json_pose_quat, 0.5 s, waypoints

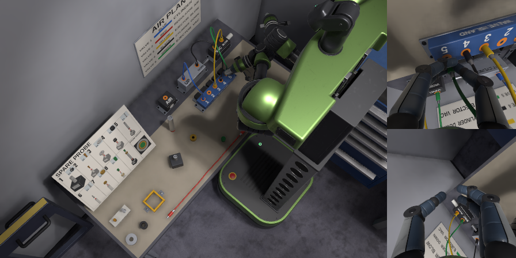R 394 -337 258, 29 -41 -86, -69 53 -49, 20, tips 0 -19 145, 12 18 147, -12 18 147. L 437 -117 75, 45 18 -88, 20 93 29, 0, tips 0 10 145, 12 3 142, -12 -13 146. Base. Camera -107 697 1862, 25 -25 -94, -75 -66 -2
{"right": {"position": [0.394, -0.337, 0.258], "rotation": [0.045, -0.408, 0.875, -0.258], "gripper": 0.020, "thumb": [0.000, -0.019, 0.145], "index": [0.012, 0.018, 0.147], "middle": [-0.012, 0.018, 0.147]}, "left": {"position": [0.437, -0.117, 0.075], "rotation": [0.217, 0.134, 0.959, 0.123], "gripper": 0.000, "thumb": [0.000, 0.010, 0.145], "index": [0.012, 0.003, 0.142], "middle": [-0.012, -0.013, 0.146]}, "base": [0.000, 0.000, 0.000]}

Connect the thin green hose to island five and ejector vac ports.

{"right": {"rotation": [0.045, -0.408, 0.876, -0.253], "gripper": 0.019, "thumb": [0.000, -0.018, 0.145], "index": [0.012, 0.018, 0.146], "middle": [-0.012, 0.019, 0.146]}, "left": {"position": [0.437, -0.118, 0.069], "rotation": [0.218, 0.133, 0.960, 0.119], "thumb": [0.000, -0.009, 0.136], "index": [0.012, 0.010, 0.138], "middle": [-0.012, 0.011, 0.134]}}
